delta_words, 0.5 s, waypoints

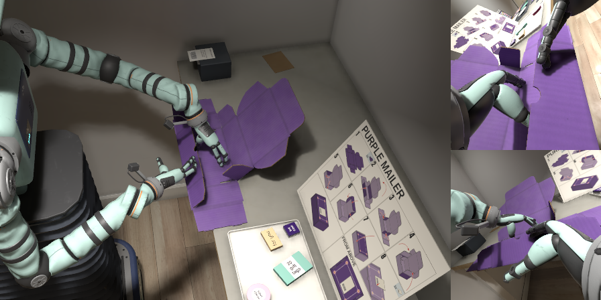R -145 1051 883, 0 27 96, 100 -1 0, 81, tips 13 -11 103, 18 90 104, 3 91 105. L -48 1094 935, 2 100 -1, -77 3 64, 81, tips 13 9 103, 17 -89 104, 4 -91 105. Base. Camera 1956, 0 75 66, 100 0 0

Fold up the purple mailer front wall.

R left 34 down 9 near 101 tipnear 8 cw 5 tipleft 3t500500500i501501500m499502500 L left 1 down 8 near 1 tipaway 0 close 8t500496501i500500500m500504501 B500500500
